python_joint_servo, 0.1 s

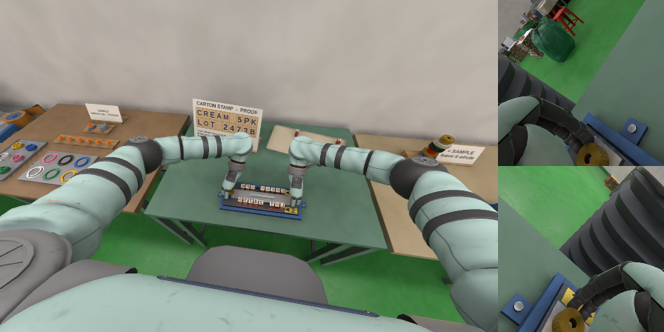R joints 67 31 -85 73 143 -108 -89, 375 -120 41, -3 -5 -100, -100 9 2, 25, tips 13 19 104, 20 57 105, 6 57 105. L joints 63 29 -79 75 139 -123 -95, 376 128 41, 0 0 -100, 97 -25 0, 26, tips 13 -19 104, 20 -58 105, 6 -58 105. Torso joints 358. Base. Head 8 52. Camera 84 11 630, 59 8 -81, 14 -99 0
right.servo_j([1.164, 0.540, -1.485, 1.268, 2.498, -1.893, -1.550])
right.gripper.move(0.025)
right.move_thumb(0.013, 0.019, 0.104)
right.move_index(0.020, 0.057, 0.105)
right.move_middle(0.006, 0.057, 0.105)
left.servo_j([1.106, 0.512, -1.383, 1.304, 2.424, -2.138, -1.659])
left.gripper.move(0.026)
left.move_thumb(0.013, -0.019, 0.104)
left.move_index(0.020, -0.058, 0.105)
left.move_middle(0.006, -0.058, 0.105)
torso.move(0.358)
base.move(0.000, 0.000, 0.000)
head.move(0.138, 0.907)

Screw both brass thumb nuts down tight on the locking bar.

right.servo_j([1.139, 0.593, -1.462, 1.296, 2.492, -1.777, -1.473])
right.gripper.move(0.020)
right.move_thumb(0.013, 0.018, 0.104)
right.move_index(0.020, 0.052, 0.105)
right.move_middle(0.006, 0.052, 0.105)
left.servo_j([1.123, 0.477, -1.411, 1.311, 2.405, -2.222, -1.742])
left.gripper.move(0.024)
left.move_thumb(0.012, -0.018, 0.104)
left.move_index(0.020, -0.054, 0.105)
left.move_middle(0.006, -0.054, 0.105)
head.move(0.136, 0.907)
